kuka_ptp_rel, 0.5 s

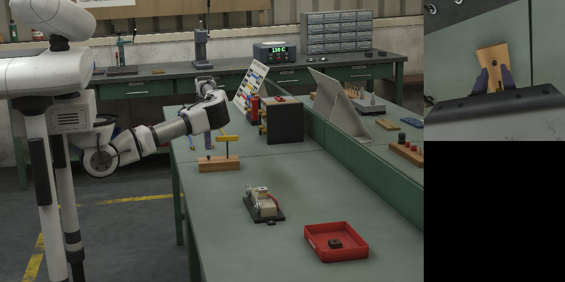R joints -11 102 -89 81 102 -93 95, 596 460 93, 0 -1 -100, 4 100 -1, 28. Torso joints 589. Base. Camera 387 -1581 675, 11 96 -27, 99 -12 -5

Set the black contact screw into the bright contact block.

PTP_REL {A1 0.19, A2 -1.85, A3 -0.98, A4 0.93, A5 -1.71, A6 1.43, A7 0.44}
GRIP(22.7)
